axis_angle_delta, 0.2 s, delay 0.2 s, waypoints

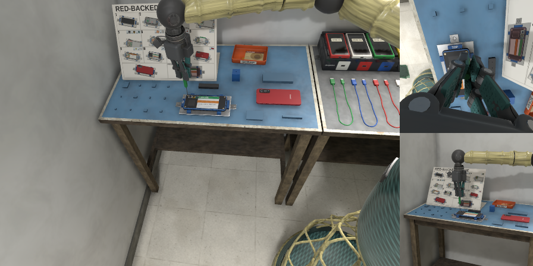R 862 -16 960, 0 -1 -100, 23 -97 1, 6. Base. Camera 271 425 1585, 46 -37 -81, -72 -69 -9

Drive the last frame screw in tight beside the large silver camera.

position: 0.1 0.1 -0.8; rotation: 0.00 0.00 -1.00 48.8; gripper: 0.0
base: 0.0 0.0 0.0
